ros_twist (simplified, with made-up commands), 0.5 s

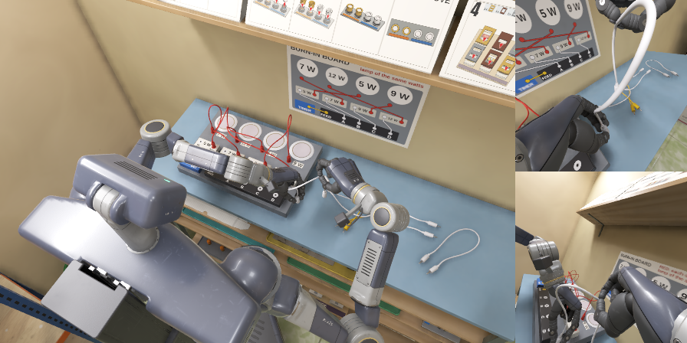R 436 -217 283, 16 65 -75, 56 56 61, 0, tips 17 39 107, 19 52 108, 7 45 62, -10 43 56, -22 42 51. L 428 -148 124, -11 -38 -92, -93 37 -4, 5, tips 15 -37 124, 24 -57 126, 6 -55 125, -10 -42 57, -22 -41 51. Base. Camera -112 -419 1202, 44 33 -83, 47 -88 -9

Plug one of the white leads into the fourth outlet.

right_twist: {linear: {x: -0.044, y: 0.095, z: -0.061}, angular: {x: 0.44, y: 1.14, z: -0.22}}
right_gripper: {position: 0.000}
right_thumb: {thumb_x: 0.000, thumb_y: 0.000, thumb_z: 0.000}
right_index: {index_x: 0.000, index_y: 0.000, index_z: 0.000}
right_middle: {middle_x: 0.000, middle_y: 0.000, middle_z: 0.000}
right_ring: {ring_x: 0.000, ring_y: 0.000, ring_z: 0.000}
right_little: {little_x: 0.000, little_y: 0.000, little_z: 0.000}
left_twist: {linear: {x: 0.026, y: 0.153, z: -0.036}, angular: {x: 0.12, y: -0.15, z: 0.00}}
left_gripper: {position: 0.000}
left_thumb: {thumb_x: 0.000, thumb_y: 0.000, thumb_z: 0.000}
left_index: {index_x: 0.000, index_y: 0.000, index_z: 0.000}
left_middle: {middle_x: 0.000, middle_y: 0.000, middle_z: 0.000}
left_ring: {ring_x: -0.002, ring_y: -0.001, ring_z: -0.002}
left_little: {little_x: 0.000, little_y: 0.000, little_z: 0.000}
cmd_vel: {linear: {x: 0.000, y: 0.000}, angular: {z: 0.000}}
